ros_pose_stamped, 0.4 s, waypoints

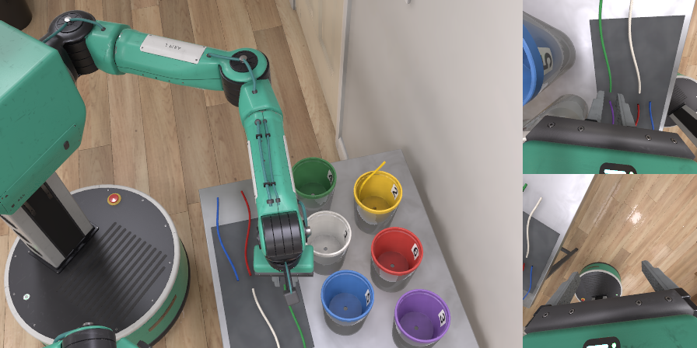R 644 -258 994, 0 0 -100, 0 -100 0, 110. L 721 87 866, -1 0 -100, -85 -53 1, 22. Camera 1005 -273 1996, -35 41 -84, 83 56 -7
right_pose: {position: {x: 0.6437, y: -0.2576, z: 0.9939}, orientation: {x: -1.000, y: 0.000, z: 0.001, w: 0.000}}
right_gripper: {position: 0.1100}
left_pose: {position: {x: 0.7209, y: 0.0874, z: 0.8661}, orientation: {x: 0.876, y: -0.482, z: -0.002, w: 0.003}}
left_gripper: {position: 0.0217}

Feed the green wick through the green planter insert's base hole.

right_pose: {position: {x: 0.6437, y: -0.2576, z: 0.9939}, orientation: {x: -1.000, y: 0.000, z: 0.000, w: 0.000}}
left_pose: {position: {x: 0.7203, y: 0.0861, z: 0.8132}, orientation: {x: 0.897, y: -0.442, z: -0.004, w: 0.003}}
